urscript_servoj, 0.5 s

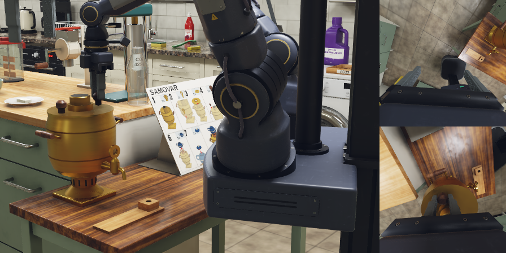R joints 2 43 -2 72 -20 66 134, 575 -268 1007, 0 0 -100, -78 63 0, 27. L joints -9 16 1 78 -20 90 10, 461 244 1214, 0 0 -100, 0 -100 0, 110. Torso joints 577. Base. Camera -104 1183 1289, 26 -94 -23, -96 -27 0
servoj([0.0293, 0.7434, -0.0410, 1.2542, -0.3534, 1.1441, 2.3363]) # right
rq_move(193) # right
servoj([-0.1573, 0.2769, 0.0120, 1.3554, -0.3480, 1.5705, 0.1797]) # left
rq_move(0) # left
set_torso([0.577])
set_base([0.000, 0.000, 0.0000])

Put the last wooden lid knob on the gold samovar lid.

servoj([0.0302, 0.7457, -0.0411, 1.2541, -0.3536, 1.1410, 2.3358]) # right
rq_move(165) # right
